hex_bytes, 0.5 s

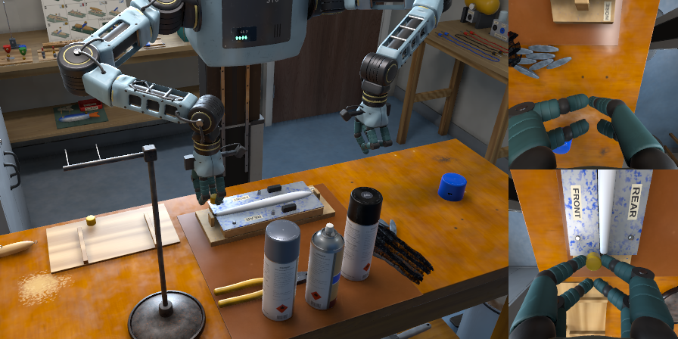R -95 737 1007, -1 100 0, 38 1 -93, 16, tips 19 -16 131, 19 17 131, -19 8 128, -19 -7 128. L 307 694 1172, 0 100 0, -37 0 93, 0, tips 1 0 132, 19 -13 106, -19 -13 105, -19 13 106. Base. Camera 824, 1 55 84, 100 -2 0

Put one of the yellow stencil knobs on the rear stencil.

C97A50803800800800FCB8008008008008008008008008008008008007FC7FF801800800800FFF800800800800800800800800800800800800800800800
